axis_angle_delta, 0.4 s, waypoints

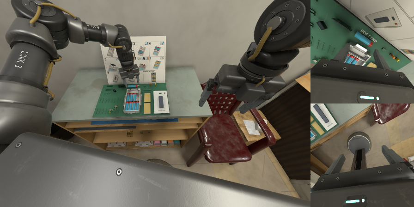R 337 -147 1171, 0 0 -100, 0 -100 0, 110. L 587 272 944, 0 0 -100, 58 -81 0, 71. Base. Camera 121 15 1430, 57 12 -81, 21 -98 0

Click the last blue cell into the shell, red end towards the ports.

right position: 0.0 0.0 0.0
left position: 1.9 1.0 -0.5; rotation: 0.00 -0.01 -1.00 19.9
base: 0.0 0.0 0.0
